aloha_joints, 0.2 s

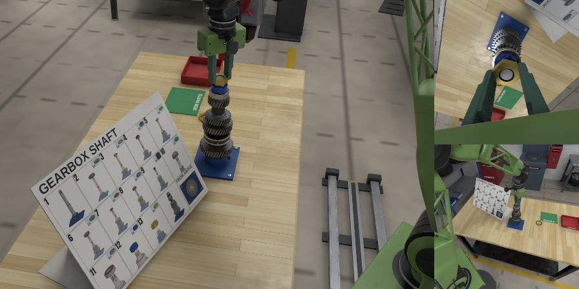R joints -5 14 110 0 55 23, 679 52 1147, 0 0 -100, 31 95 0, 35. Torso joints 576. Base. Camera -21 924 1772, 50 -63 -60, -76 -65 4
[-0.084, 0.253, 1.923, -0.001, 0.969, 0.398, 0.34, 0.576, 0.000, 0.000, 0.000]

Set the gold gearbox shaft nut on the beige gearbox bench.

[-0.084, 0.251, 1.921, -0.003, 0.971, 0.032, 0.00, 0.576, 0.000, 0.000, 0.000]
